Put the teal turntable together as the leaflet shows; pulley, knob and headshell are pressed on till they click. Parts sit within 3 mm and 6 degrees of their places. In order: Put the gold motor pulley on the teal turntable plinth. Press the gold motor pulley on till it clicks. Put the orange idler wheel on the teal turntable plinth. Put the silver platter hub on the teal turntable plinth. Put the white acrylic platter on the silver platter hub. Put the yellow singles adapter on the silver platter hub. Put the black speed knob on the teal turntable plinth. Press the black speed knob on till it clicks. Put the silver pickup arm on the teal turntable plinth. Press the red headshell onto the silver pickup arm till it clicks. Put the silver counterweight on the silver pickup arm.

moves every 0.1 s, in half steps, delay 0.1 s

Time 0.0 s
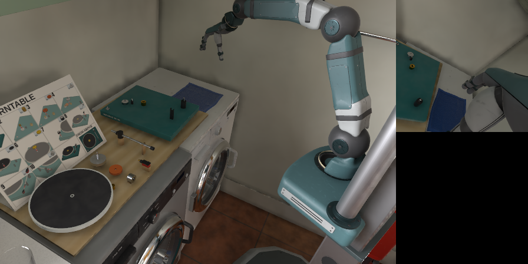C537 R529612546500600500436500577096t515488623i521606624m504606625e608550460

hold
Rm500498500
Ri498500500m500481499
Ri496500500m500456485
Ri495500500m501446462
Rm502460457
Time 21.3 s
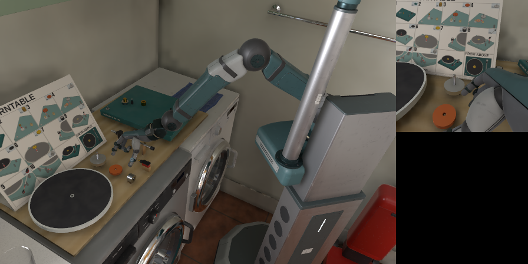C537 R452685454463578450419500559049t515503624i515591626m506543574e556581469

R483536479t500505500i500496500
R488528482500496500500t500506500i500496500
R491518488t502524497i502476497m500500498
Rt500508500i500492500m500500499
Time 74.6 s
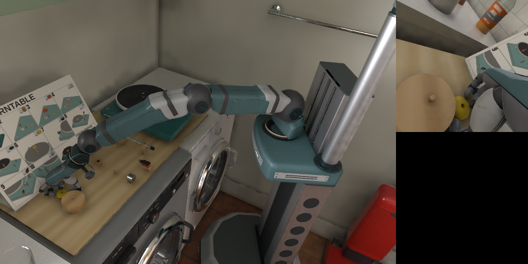C537 R409698419500600500404500474030t516516607i516578608m506543574e515614452

hold
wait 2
Rt501511499i501490500
Rt499503499i500497499
Rt500506498i501494498m500500497
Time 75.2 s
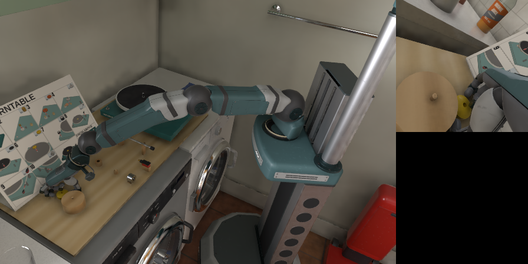C537 R409699419500600500404500474027t516518607i516576608m506543574e515615452

Rt500507498i501493498
Rm500500497
Ri501494499m500500497
Rt501508498i501492498m500500497
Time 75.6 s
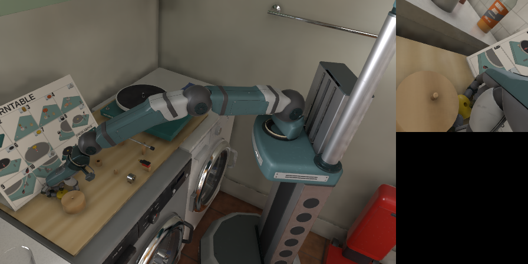C537 R409699419500600500404500474020t516523606i517571607m506543571e515615452

Rm500500497
Rm500500497
hold
R500486500m500500497
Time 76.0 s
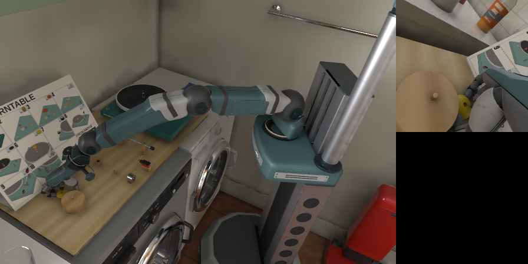C537 R409699419500600500404500474019t517523606i517571607m506544567e515615452

R500464500
R502436508
R507420523500502500500m500501498
R516416552500506500500
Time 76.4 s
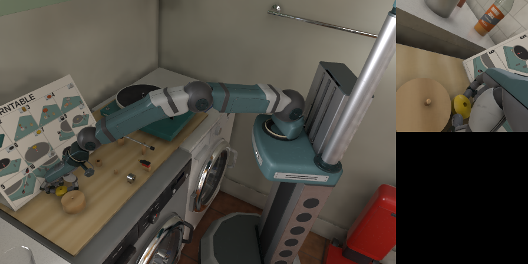C537 R409693419500600500404500474019t517523606i517571607m506544564e516610452

R527426584500512500500
R538438610500516498500
R543450624500518498500
R542460630500518500500
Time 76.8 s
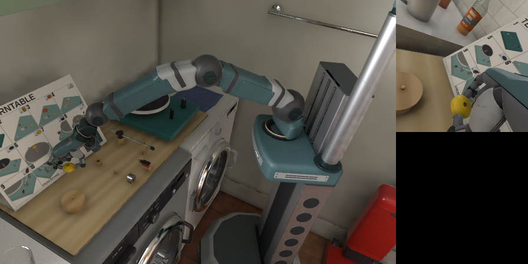C537 R414678434500600500402500481020t517523606i517571607m506545563e521589460

R543468632500520500500
R543472634502520498500
R543476636502520498500
R544478638502522498500
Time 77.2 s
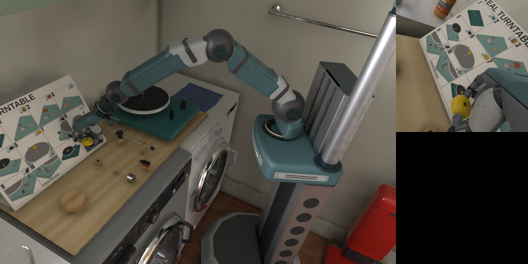C537 R423670460499600500400499494020t517523606i517571607m506545563e528575470

R544482638500524498500
R544482638500524500500
R544486638502524500500
R546488637502524498500
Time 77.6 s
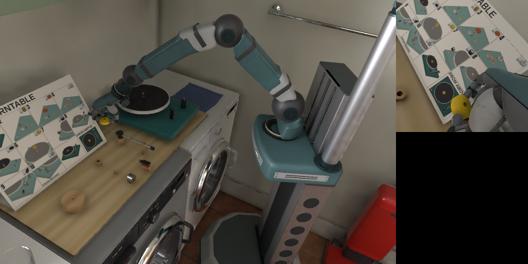C537 R432666487500600500401500511020t517523606i517571607m506545563e535567481

R546490637500524498500
R546492639500524500500
R546496639502524500500
R546500639502524500500
